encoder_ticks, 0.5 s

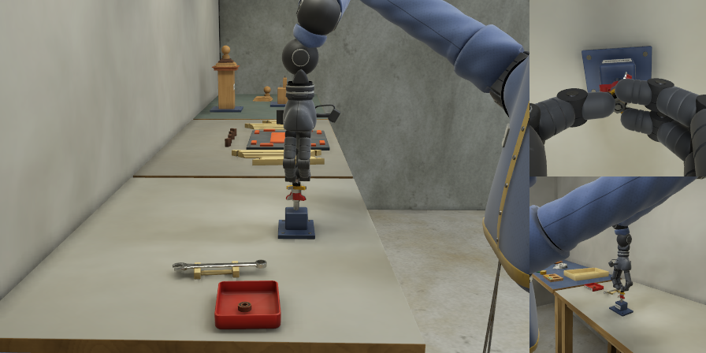R joints 127 29 -112 128 -68 23 98, 573 -73 119, 0 0 -100, 1 100 0, 2, tips 0 -14 159, 15 7 158, -15 14 161. Torso joints 564. Base. Camera 447 1230 440, 15 -96 -23, -99 -15 -1
3493,2377,774,3503,1271,2315,3160,2,0,-14,159,15,7,158,-15,14,161,564,0,0,2048

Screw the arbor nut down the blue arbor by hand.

3470,2374,804,3496,1243,2310,3783,0,0,-10,156,15,8,158,-15,9,158,563,0,0,2048
